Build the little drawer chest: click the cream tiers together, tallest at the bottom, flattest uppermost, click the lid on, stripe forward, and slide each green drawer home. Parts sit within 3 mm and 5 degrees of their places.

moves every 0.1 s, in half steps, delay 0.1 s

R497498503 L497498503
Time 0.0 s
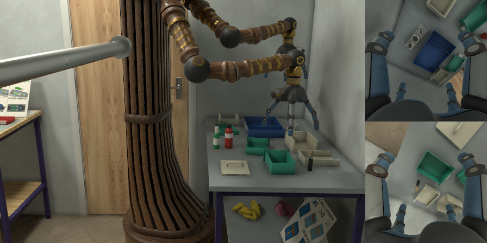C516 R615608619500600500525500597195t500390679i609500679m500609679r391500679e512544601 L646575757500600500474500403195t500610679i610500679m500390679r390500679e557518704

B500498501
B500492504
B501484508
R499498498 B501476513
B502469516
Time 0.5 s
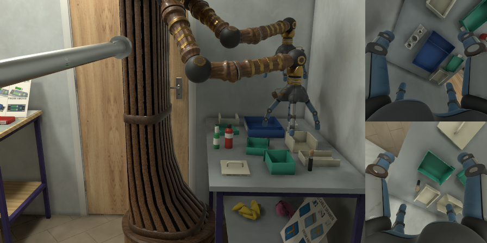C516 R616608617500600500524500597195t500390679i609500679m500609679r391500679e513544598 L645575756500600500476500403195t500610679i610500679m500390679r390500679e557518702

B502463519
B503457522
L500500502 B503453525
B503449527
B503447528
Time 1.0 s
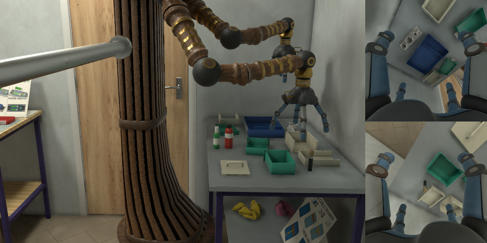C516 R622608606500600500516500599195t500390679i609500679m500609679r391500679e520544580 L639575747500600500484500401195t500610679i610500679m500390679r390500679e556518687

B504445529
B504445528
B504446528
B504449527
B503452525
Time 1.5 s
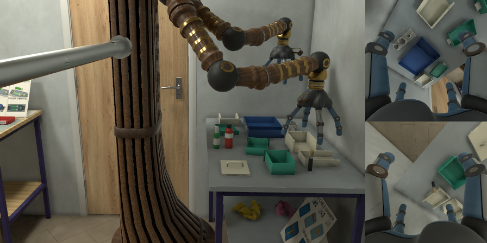C516 R630608594500600500506500600195t500390679i609500679m500609679r391500679e533544556 L633575736500600500494500400195t500610679i610500679m500390679r390500679e556518667

B502456523
B502461521
B502467517
R497498503 B501474513
B501482510
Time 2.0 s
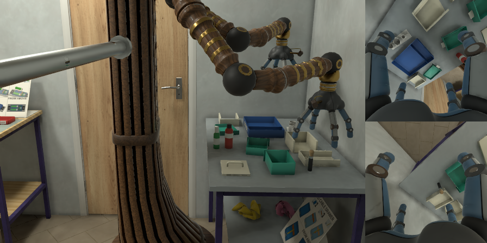C516 R638608584500600500497500600195t500390679i609500679m500609679r391500679e544544539 L629575725500600500503500400195t500610679i610500679m500390679r390500679e559518651

B501490506
hold
hold
hold
hold
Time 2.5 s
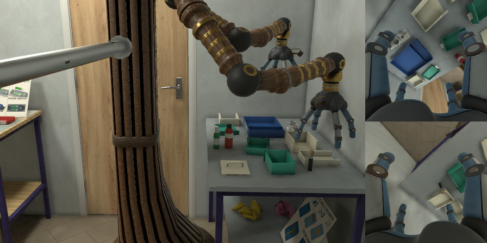C516 R640608583500600500496500600195t500390679i609500679m500609679r391500679e547544535 L628575725500600500504500400195t500610679i610500679m500390679r390500679e559518648

hold
hold
hold
hold
hold
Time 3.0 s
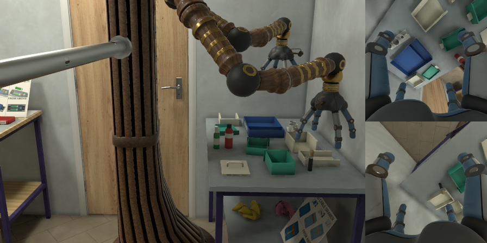C516 R640608583500600500496500600195t500390679i609500679m500609679r391500679e547544535 L628575724500600500504500400195t500610679i610500679m500390679r390500679e559518647

Lt500498499i495500500m500505500r505500500
Lt500497500i479500506m500505501r521500506
Lt500496500i479500505m500506500r521500505
Lt500494501i479500504m500507501r521500504
Lt500494501i479500503m500507501r521500503
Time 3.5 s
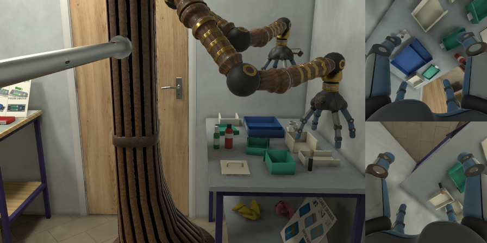C516 R640608583500600500496500600195t500390679i609500679m500609679r391500679e547544535 L628575724500600500504500400189t500606679i591500684m500397679r409500684e559518648

R498498501 Lt500494500i479500501m500507500r521500501
Lt500493500i479500500m500506500r521500500
Lt500492500i480500500m500506500r520500500
Lt500489500i484500500m500507500r516500500
Lt500489500i485500500m500507500r515500500
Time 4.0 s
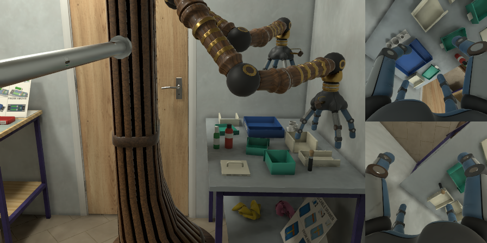C516 R640608583500600500496500600195t500390679i609500679m500609679r391500679e547544535 L628575724500600500504500400167t500594679i561500685m500407680r439500685e559518648

Lt500493499i485500499m500506499r515500499
Li485500498m500505499r515500498
Li485500498r515500498
Li486500498r514500498
Li486500497r514500497
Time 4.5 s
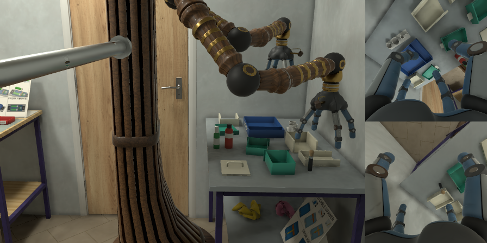C516 R640608583500600500496500600195t500390679i609500679m500609679r391500679e547544535 L628575724500600500504500400150t500585679i541500684m500415679r459500684e559518648

L495498503i486500497r514500497
Li488500497r512500497
hold
hold
Li498500499r502500499
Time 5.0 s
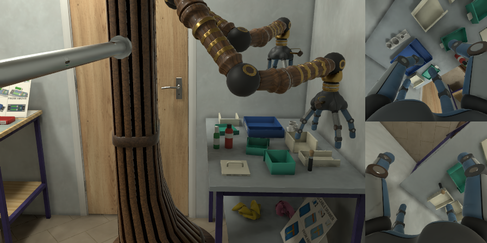C516 R640608583500600500496500600195t500390679i609500679m500609679r391500679e547544535 L628575724500600500504500400149t500585679i521500680m500416679r479500680e559518648

L493504511
L486514523500498500500
L473526543500492500500
L462538563500482500500
L452548577500470500500
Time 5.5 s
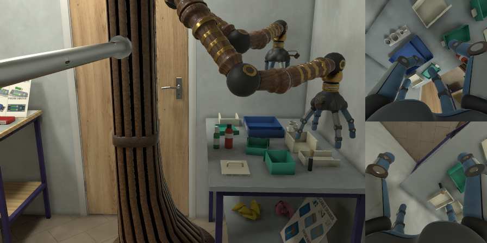C516 R640608583500600500496500600195t500390679i609500679m500609679r391500679e547544535 L624579731500600500509500400149t500585679i520500679m500416679r480500679e559521650

L448552584500460498500
L446554585500454498500e522514536
L446554585500454500500e525510539
L446554585500454500500
L445554587500452500500
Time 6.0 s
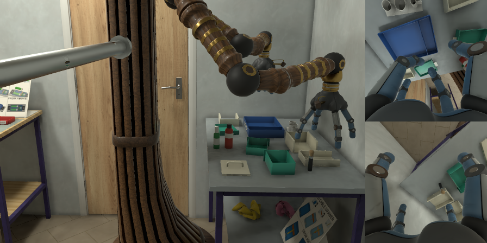C516 R640608583500600500496500600195t500390679i609500679m500609679r391500679e547544535 L611594753500600500547500412149t500585679i520500679m500416679r480500679e564526659

L443554587502452500500
L446552585502454500500
L446552585500454498500
L446554585500454498500
L446554585502454500500
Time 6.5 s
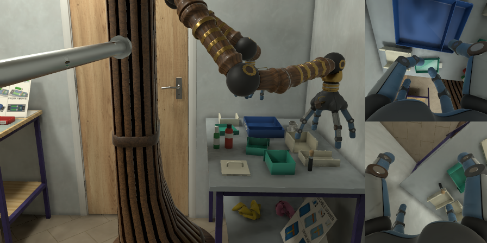C516 R640608583500600500496500600195t500390679i609500679m500609679r391500679e547544535 L596609777500600499581499441149t500585679i520500679m500416679r480500679e571530675

L446554585502454500500
L448554586502454499500
L448556586502454499500
L449556582502458500500
L450554576502468500500
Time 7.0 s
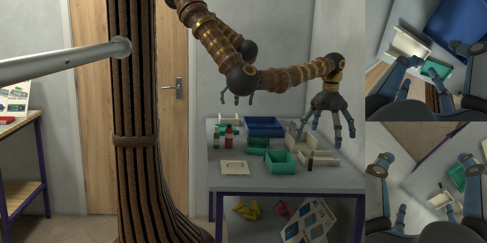C516 R640608583500600500496500600195t500390679i609500679m500609679r391500679e547544535 L582625800500600499598500482149t500585679i520500679m500416679r480500679e577534696

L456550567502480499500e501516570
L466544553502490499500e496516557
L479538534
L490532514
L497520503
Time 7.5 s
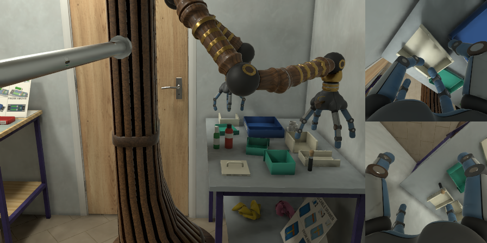C516 R640608583500600500496500600195t500390679i609500679m500609679r391500679e547544535 L573638814500600500600500496149t500585679i520500679m500416679r480500679e577539714

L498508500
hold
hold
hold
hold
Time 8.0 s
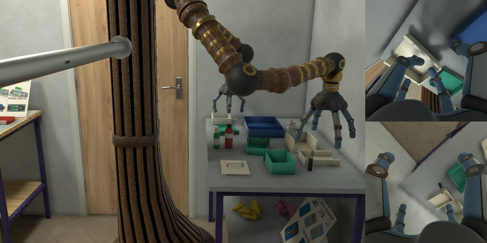C516 R640608583500600500496500600195t500390679i609500679m500609679r391500679e547544535 L573640814500600500600500495149t500585679i520500679m500416679r480500679e576540714

hold
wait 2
L479494503
L457490508
L444490511498500500500
L444494511
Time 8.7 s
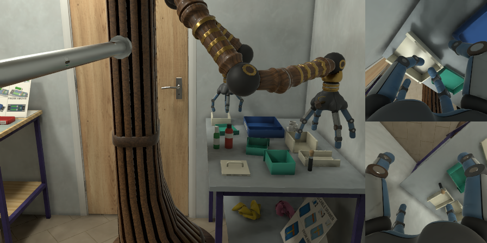C516 R640608583500600500496500600195t500390679i609500679m500609679r391500679e547544535 L569639815500600501600500495149t500585679i520500679m500416679r480500679e575541714

L461504509
L481512503
L493508502
L498502501
hold
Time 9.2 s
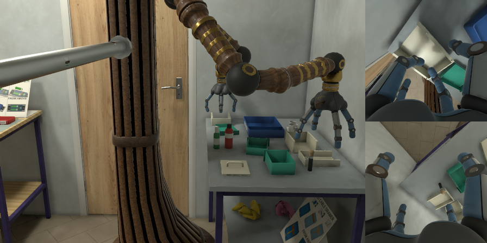C516 R640608583500600500496500600195t500390679i609500679m500609679r391500679e547544535 L560640816500600500600500495149t500585679i520500679m500416679r480500679e573543717

hold
L498516501t500492500i497500500m500503500r503500500
L498534501500500498500t500490500i495500500m500505500r505500500
L496544501i495500500r505500500
L498546501t500494500i495500500m500505500r505500500
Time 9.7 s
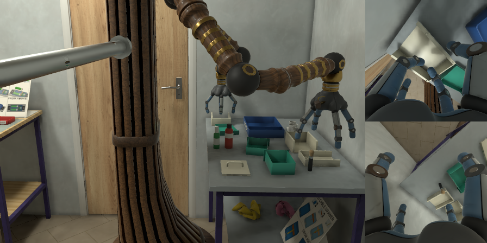C516 R640608583500600500496500600195t500390679i609500679m500609679r391500679e547544535 L560644817500600500600500495140t500578679i518500679m500418679r482500679e572545718

L498538500t500494500i495500500m500505500r506500500
L498526500t500494500i494500500m500505500r506500500
L498512500t500499500i494500499m500505500r506500499
Li494500499m500505500r506500499
Lm500505500
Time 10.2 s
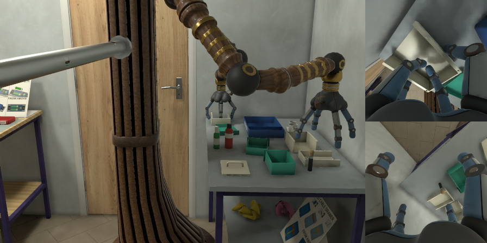C516 R640608583500600500496500600195t500390679i609500679m500609679r391500679e547544535 L560652817501600500600499495126t500571679i511500679m500424679r489500679e569548719

Lm500505500
Lm500505500
Li497500499m500505500
Lt500486499i481500488m500519498r519500488
Lt500471495i464500472m500538491r536500472
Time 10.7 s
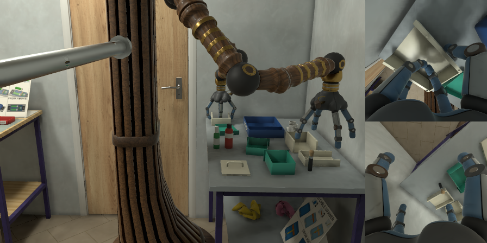C516 R640608583500600500496500600195t500390679i609500679m500609679r391500679e547544535 L560652817501600500600499495122t500572679i509500680m500431679r492500680e569548719

Lt500460489i454500456m500552481r547500456
Li455500457r546500457
Lt500461489i451500459m500554481r551500460
hold
L498494500i450500458r551500458
L498478500i448500454r551500455
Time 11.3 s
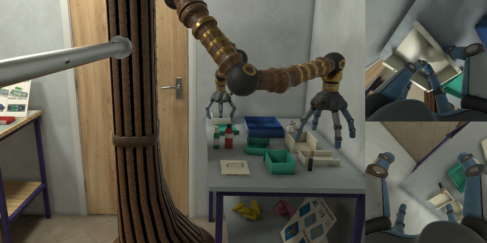C516 R640608583500600500496500600195t500390679i609500679m500609679r391500679e547544535 L560652817501600500600499495116t500568678i507500680m500432679r495500680e569548719

L500458500
L503442497500504500500
L507434487500512500500
L523442467500522500500
L540454446500534502500
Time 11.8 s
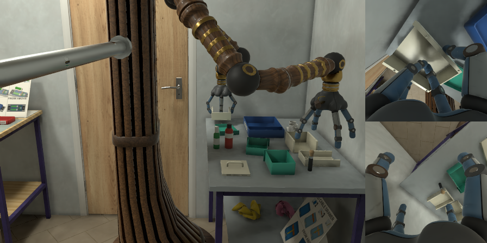C516 R640608583500600500496500600195t500390679i609500679m500609679r391500679e547544535 L561641815501600500600499491116t500568678i508500681m500432679r496500681e572545715

L551468435500546502500
L554478431498554500500
L552484431498556500500
L552488433498558501500e476504438
L551490435498558501500
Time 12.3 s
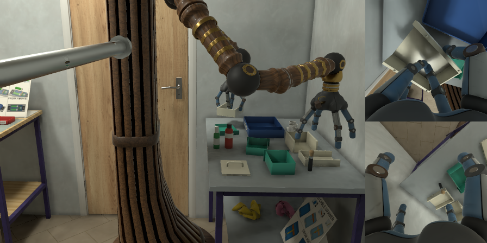C516 R640608583500600500496500600195t500390679i609500679m500609679r391500679e547544535 L575632798500600500586500450116t500568678i508500681m500432679r496500681e568545696

L552492433498558500500
L552494433498558500500
L554494433498556500500
L552496433498556500500
L552496433498558500500
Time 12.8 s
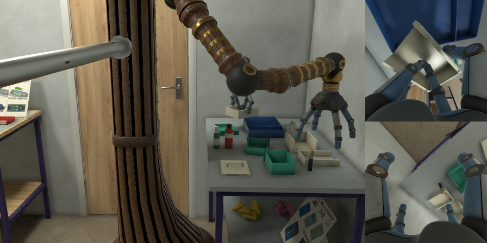C516 R640608583500600500496500600195t500390679i609500679m500609679r391500679e547544535 L590630779500600500546500411116t500568678i508500681m500432679r496500681e558548681

L552494433498558500500
L552496433498558500500
L552496433498558500500
L554494433498558500500
L552496433498556500500
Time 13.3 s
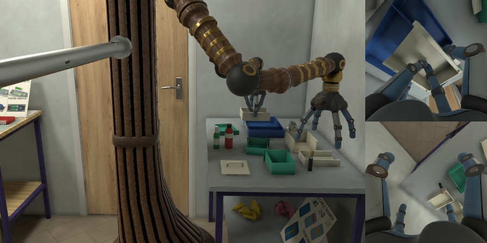C516 R640608583500600500496500600195t500390679i609500679m500609679r391500679e547544535 L605629760499600500492500400116t500568678i508500681m500432679r496500681e548552673

L552496433498556500500
L552494433499558498500
L552494433499558498500e493502496
L552496433498558500500e500500498
L552494433498558500500e503500503
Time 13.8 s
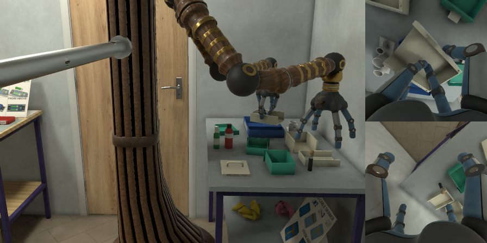C516 R640608583500600500496500600195t500390679i609500679m500609679r391500679e547544535 L620628741499600500441500420116t500568678i508500681m500432679r496500681e543554671

L552494433498558500500e505500503
L552494433499558498500e509496504
L551496435499556498500e513494505
L554496433499556498500e519490505
L557498430499554498500e526484502
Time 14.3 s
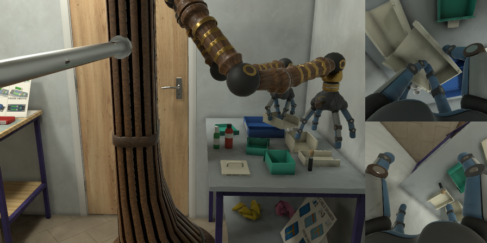C516 R640608583500600500496500600195t500390679i609500679m500609679r391500679e547544535 L635627722499600501407499463116t500568678i508500681m500432679r496500681e544554672

L558498424499548498500
L555498427500534500500
L552502433500522498500
L540508448499512498500
L528514464
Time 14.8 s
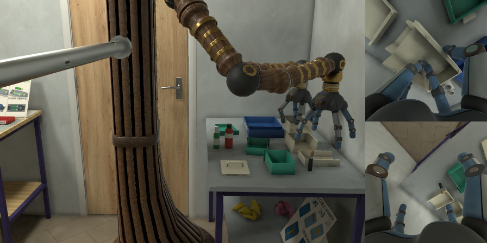C516 R640608583500600500496500600195t500390679i609500679m500609679r391500679e547544535 L649627703498600501400498500116t500568678i508500681m500432679r496500681e551549672

L513520483
L501522494
L498514501
L497504503
hold
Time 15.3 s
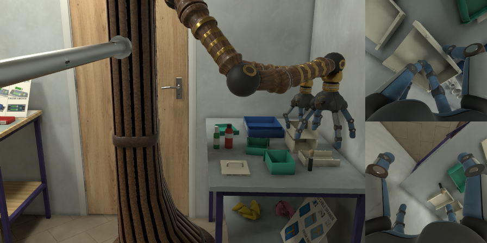C516 R640608583500600500496500600195t500390679i609500679m500609679r391500679e547544535 L655633696499600501400499503116t500568678i508500681m500432679r496500681e554547673

hold
hold
hold
L497496503
hold
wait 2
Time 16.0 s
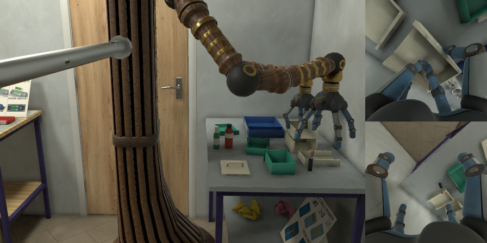C516 R640608583500600500496500600195t500390679i609500679m500609679r391500679e547544535 L655633697499600501400499503116t500568678i508500681m500432679r496500681e554547673

L496498499
L496500499498500500500
L496502499
L498504501
L498506501
L498506501
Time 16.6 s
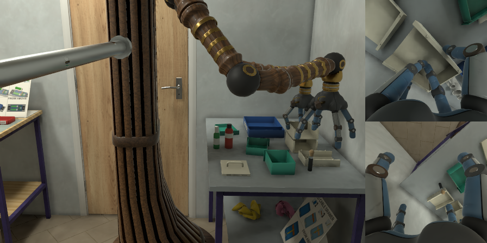C516 R640608583500600500496500600195t500390679i609500679m500609679r391500679e547544535 L655634696500600500400500503116t500568678i508500681m500432679r496500681e554547673

L498506501
L496506501
L495510503e510494502
L498518501
L498526501
